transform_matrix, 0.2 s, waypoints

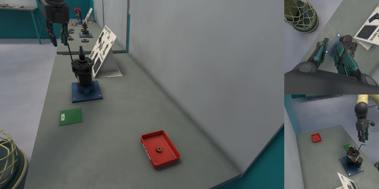R 647 -212 290, -7 31 -95, 98 20 0, 28. Base. Camera 608 -959 464, 47 70 -53, 86 -50 9
matrix: -0.188 0.980 -0.068 0.647 0.928 0.200 0.314 -0.212 0.321 -0.004 -0.947 0.290; gripper: 0.028
base: 0.000 0.000 0.000

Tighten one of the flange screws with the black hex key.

matrix: -0.424 0.903 -0.073 0.652 0.893 0.430 0.133 -0.203 0.152 -0.009 -0.988 0.296
